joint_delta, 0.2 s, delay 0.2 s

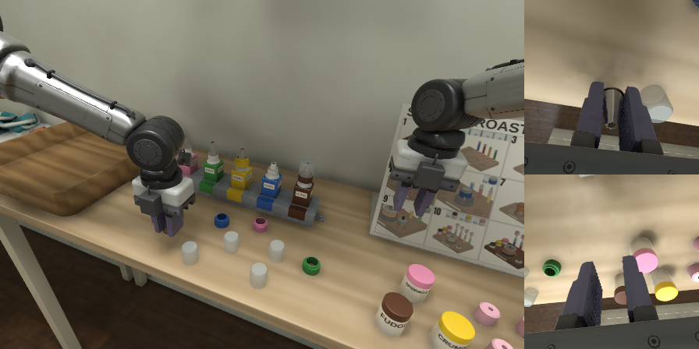R joints -40 45 -20 117 18 -63 38, 110 -330 150, 0 0 -100, 0 -100 0, 24. L joints -22 24 -67 95 -13 -65 74, -11 88 55, 0 0 -100, 0 -100 0, 18. Torso joints 728. Base. Camera -349 -199 422, 82 25 -51, 33 -94 6

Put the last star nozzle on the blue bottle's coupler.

R500499500500499500500500 L571444509549560379437496 B500500500
